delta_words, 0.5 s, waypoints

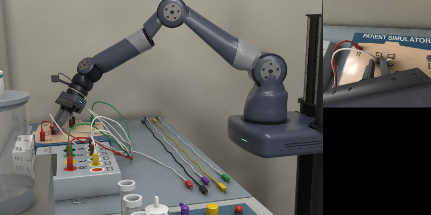R -352 315 1267, -48 79 -38, -63 0 78, 18. Base. Camera 1237, 0 20 98, 100 2 0

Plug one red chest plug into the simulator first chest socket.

R right 33 up 50 away 19 tipnear 1 cw 3 tipright 3 open 1 B500500500
